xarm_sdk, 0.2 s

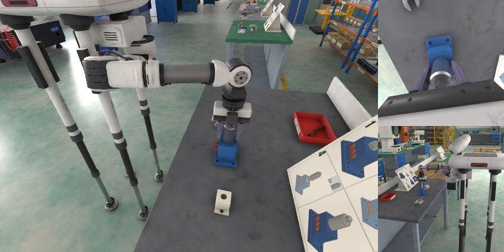R 650 -261 95, 0 0 -100, 100 5 0, 49. Base. Camera 636 -769 520, -19 77 -61, 97 22 -3
arm.set_servo_cartesian([649.5, -261.4, 95.4, 179.9, -0.1, 92.6])
arm.set_gripper_position(380)
base.move(0.0, 0.0, 0.0)

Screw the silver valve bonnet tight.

arm.set_servo_cartesian([649.5, -261.4, 95.4, 179.9, -0.1, 123.1])
base.move(0.0, -0.1, 0.0)
